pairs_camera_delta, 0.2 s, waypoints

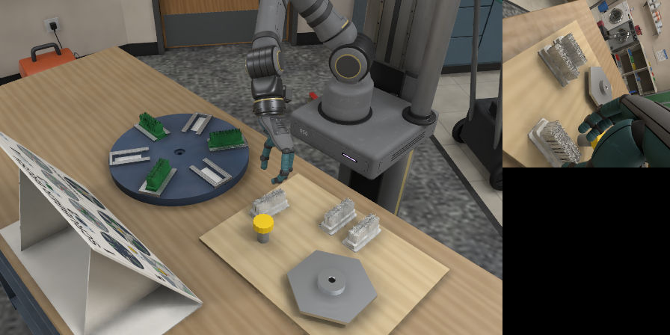R 41 8 994, -27 84 48, 53 54 -65, 38, tips 13 14 104, 18 64 106, 3 65 105. Base. Camera 726, 0 -77 -63

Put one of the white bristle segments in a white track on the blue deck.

position x=+12 y=+14 z=-17 rotation rx=-0.1 ry=-1.6 rz=-1.2 grip=-1 thumb thumb_x=+0 thumb_y=+0 thumb_z=+0 index index_x=+0 index_y=+0 index_z=+0 middle middle_x=+0 middle_y=+1 middle_z=+0 | base forward=+0 left=+0 turn_left=+0.0
